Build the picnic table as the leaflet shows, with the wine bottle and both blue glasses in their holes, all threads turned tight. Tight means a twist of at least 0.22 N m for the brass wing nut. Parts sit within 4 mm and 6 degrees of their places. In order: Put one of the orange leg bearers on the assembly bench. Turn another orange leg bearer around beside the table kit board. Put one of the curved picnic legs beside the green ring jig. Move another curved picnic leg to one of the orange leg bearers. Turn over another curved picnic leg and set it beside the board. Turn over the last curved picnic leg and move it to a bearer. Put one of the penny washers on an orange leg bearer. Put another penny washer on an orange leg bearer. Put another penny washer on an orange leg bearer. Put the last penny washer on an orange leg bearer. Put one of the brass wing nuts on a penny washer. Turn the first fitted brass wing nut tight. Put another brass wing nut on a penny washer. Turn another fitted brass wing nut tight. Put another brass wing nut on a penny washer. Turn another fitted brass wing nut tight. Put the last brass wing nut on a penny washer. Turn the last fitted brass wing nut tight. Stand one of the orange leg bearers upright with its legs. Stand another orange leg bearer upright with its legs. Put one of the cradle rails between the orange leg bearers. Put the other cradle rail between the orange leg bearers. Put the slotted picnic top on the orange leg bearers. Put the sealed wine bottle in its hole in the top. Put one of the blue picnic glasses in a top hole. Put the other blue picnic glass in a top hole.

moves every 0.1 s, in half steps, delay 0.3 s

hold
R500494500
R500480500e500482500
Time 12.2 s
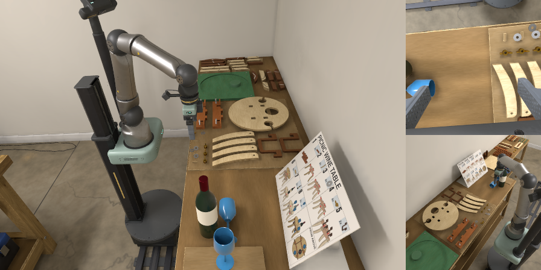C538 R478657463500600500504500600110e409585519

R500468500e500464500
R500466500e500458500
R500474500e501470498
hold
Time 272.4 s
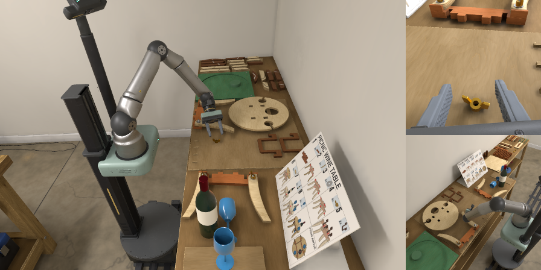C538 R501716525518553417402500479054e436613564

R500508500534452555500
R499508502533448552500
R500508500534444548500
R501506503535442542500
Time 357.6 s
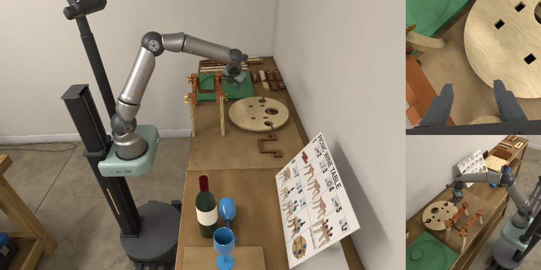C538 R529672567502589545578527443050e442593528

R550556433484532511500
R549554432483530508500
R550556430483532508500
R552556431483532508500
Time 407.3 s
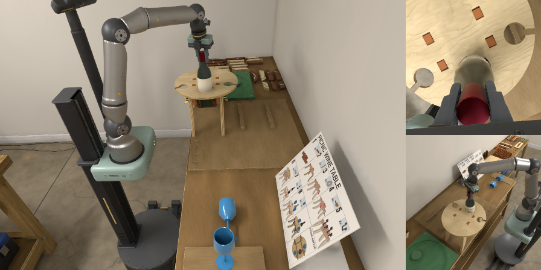C538 R490630564506599515592500462029e414570501

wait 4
R498492499500500500533
R500500500
hold
hold
hold
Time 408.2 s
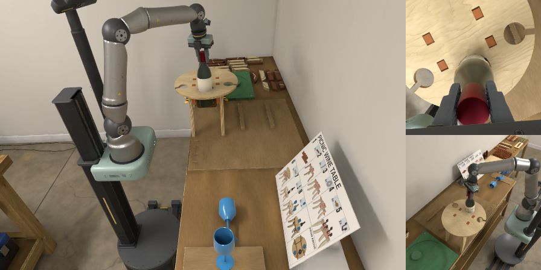C538 R490630564507599515592500461046e414570501

hold
hold
hold
hold
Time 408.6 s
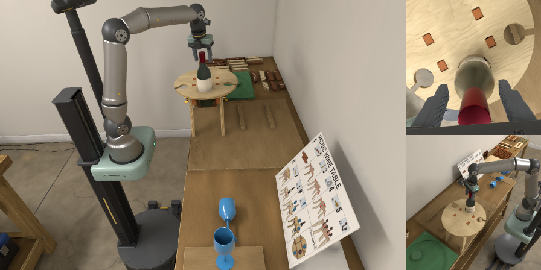C538 R490630564506599515592500461062e415570501

R496470495500500500530
R495442490
R494430487
R495434485
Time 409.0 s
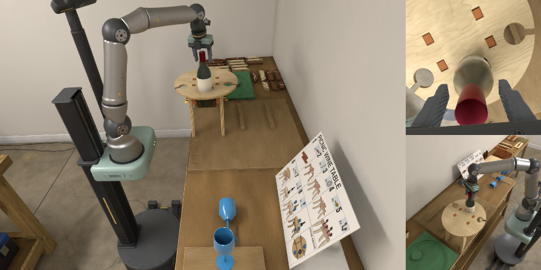C538 R490630564506599515592500462064e415570501

R498456466500506500500
R500484441499512502500
R504510419499516502500
R506528406499520502500
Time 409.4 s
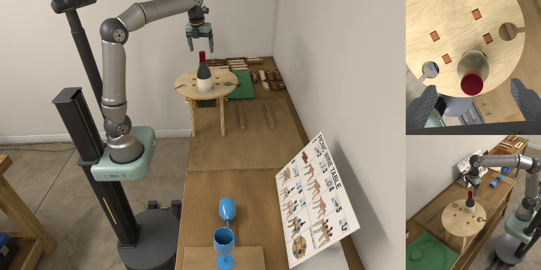C538 R489615561507599515592500461092e413569499

R506536399499522502500
R506538399498522503500
R506538399498522503500
R506538399499522502500
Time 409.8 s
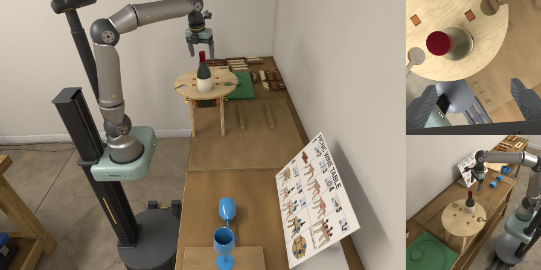C538 R490617545507599514587501451092e407567493

R506536399499522502500
R507536400498522503500
R507536400498520503500
R506538399498520503500
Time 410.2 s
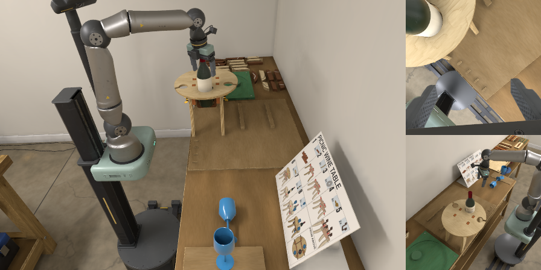C538 R491627520508599512576502435092e401567487

R507538397499522502500
R507538397499522502500
R506536399498522503500
R506536402498522503500
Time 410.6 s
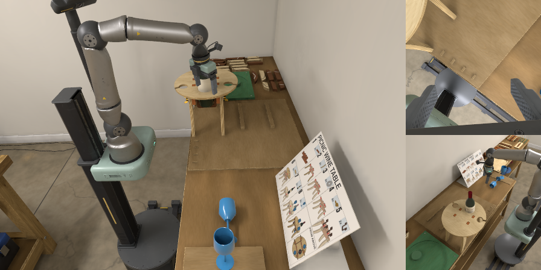C538 R493635497507599510564503424092e399566485

R507538400497522501500
R506538399497522501500
R506536399498522503500
R506536399498522503500
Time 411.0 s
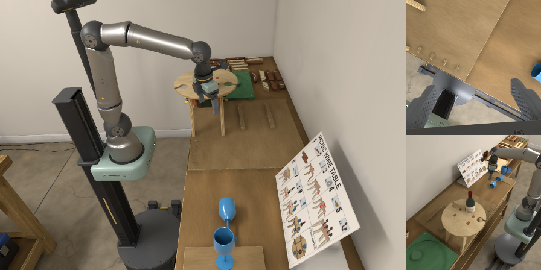C538 R495643475507599508550504414092e403567484

R506538399499520502500
R506536399499520502500
R507538400498522503500
R507538400496522502500
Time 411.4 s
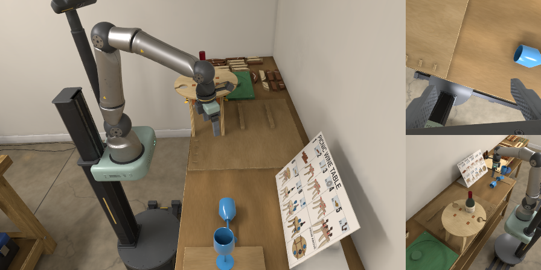C538 R496652452506600506535503406092e411568483

R506536399497522501500
R506536399499522502500e568528475
R506538399499522502500
R506538402498520503500
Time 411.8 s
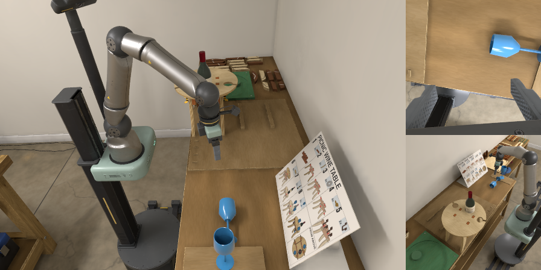C538 R498660430505600504519503402092e424571479

R504536401498522503500
R506538399497522501500
R506538399497522501500
R506536399499522502500
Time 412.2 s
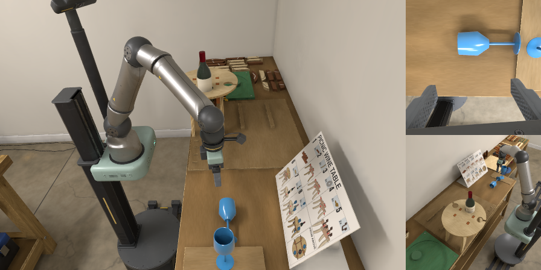C538 R499668408503600503503503400092e440579472

R506538399499522502500
R506538399497520501500
R506536402496520502500
R505534408498520503500
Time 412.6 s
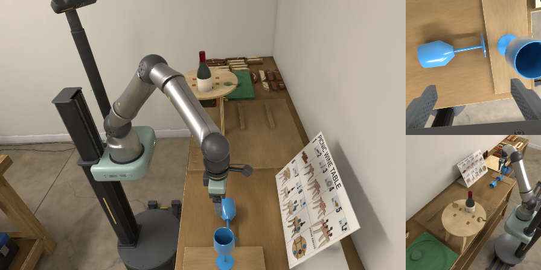C538 R500677385502600502485502401092e452590459

R503522443500512500500
R500508481498504499500
hold
hold
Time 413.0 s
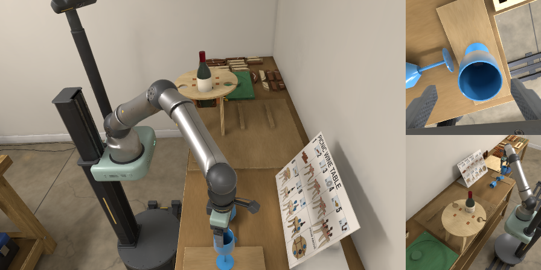C538 R501684365499600501471500404092e459605443

hold
hold
R502498501
hold
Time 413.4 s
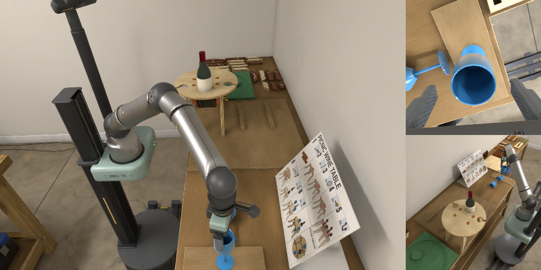C538 R502685364500600500470500405092e459607442

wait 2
R499530502
R497558501
R497560501
R497546501
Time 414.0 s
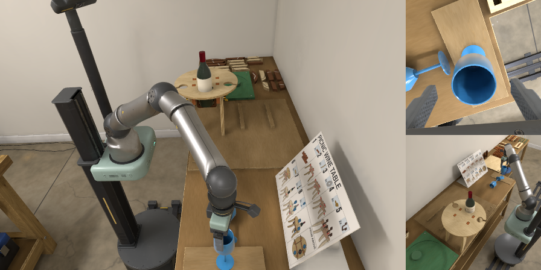C538 R502685364500600499470499405092e459607442

R498532499
R500522500
R500512500
hold
